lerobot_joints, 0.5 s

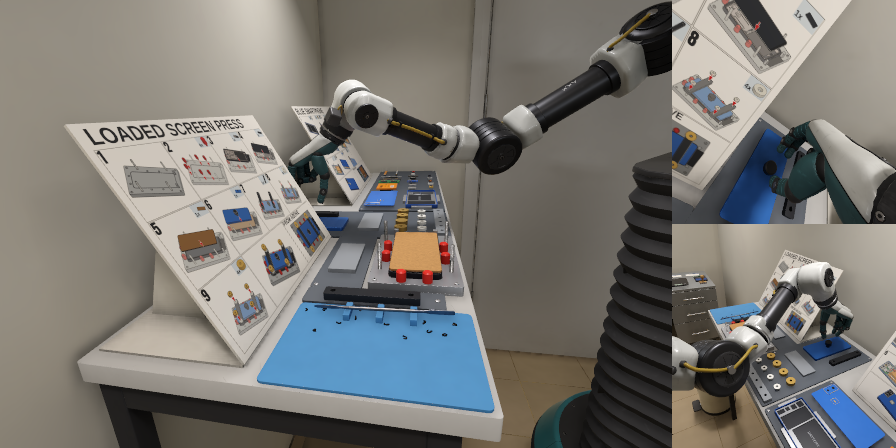R joints 48 34 66 7 -80 30, 586 -574 64, 0 0 -100, 69 -72 0, 34, tips 15 22 125, 24 71 125, 6 71 125, -10 40 66, -21 39 60. Torso joints 273. Base. Camera 935 93 240, -50 -81 -31, -84 54 -6
{"j1.pos": 48.2, "j2.pos": 34.1, "j3.pos": 66.1, "j4.pos": 7.2, "j5.pos": -79.8, "j6.pos": 29.8, "grip.pos": 36, "thumb_x.pos": 14.9, "thumb_y.pos": 22.0, "thumb_z.pos": 124.7, "index_x.pos": 23.7, "index_y.pos": 71.0, "index_z.pos": 125.4, "middle_x.pos": 6.1, "middle_y.pos": 71.1, "middle_z.pos": 125.2, "ring_x.pos": -9.8, "ring_y.pos": 40.2, "ring_z.pos": 66.4, "little_x.pos": -21.5, "little_y.pos": 38.9, "little_z.pos": 59.8, "t1.pos": 273.0, "forward.pos": 0.0, "left.pos": 0.0, "turn_left.pos": 0.0}

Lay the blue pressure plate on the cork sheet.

{"j1.pos": 46.6, "j2.pos": 33.6, "j3.pos": 64.7, "j4.pos": 7.0, "j5.pos": -76.9, "j6.pos": 30.5, "grip.pos": 36, "thumb_x.pos": 15.1, "thumb_y.pos": 22.0, "thumb_z.pos": 124.7, "index_x.pos": 23.6, "index_y.pos": 71.1, "index_z.pos": 125.4, "middle_x.pos": 6.1, "middle_y.pos": 70.9, "middle_z.pos": 124.5, "ring_x.pos": -9.9, "ring_y.pos": 40.4, "ring_z.pos": 66.1, "little_x.pos": -21.1, "little_y.pos": 39.4, "little_z.pos": 59.3, "t1.pos": 273.0, "forward.pos": 0.0, "left.pos": 0.0, "turn_left.pos": 0.0}
